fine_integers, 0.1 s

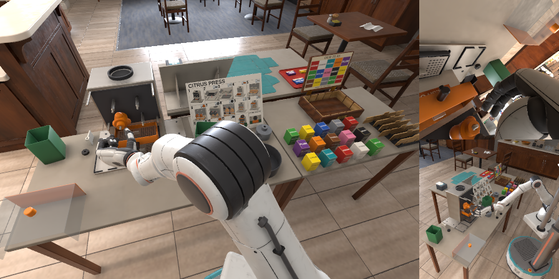R 419 721 231, 81 59 1, -52 71 -48, 45, tips 21 33 176, 34 100 178, 9 99 178, -14 57 93, -30 55 84. Base. Camera 15 186 827, 63 23 -74, 34 -94 0
41850,72081,23101,-8423,13187,1042,4456,2144,3344,17639,3366,9951,17773,884,9910,17779,-1429,5737,9345,-3049,5545,8435,0,0,0

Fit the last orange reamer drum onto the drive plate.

42095,71103,23171,-7855,13607,1056,5418,2144,2744,17640,3366,10551,17773,884,10610,17779,-1434,5709,9352,-3008,5551,8451,1,-10,0
